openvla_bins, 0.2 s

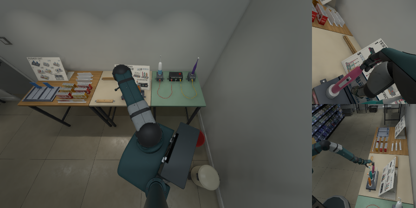R -361 -190 1123, -7 37 92, -46 -84 30, 49, tips 15 15 124, 23 77 125, 7 82 126. Base. Head -64 57. Camera 1055, 0 -54 -84

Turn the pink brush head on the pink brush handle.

128 128 128 128 128 128 176 128 128 128 128 128 128 128 127 128 128 128 128 128 128
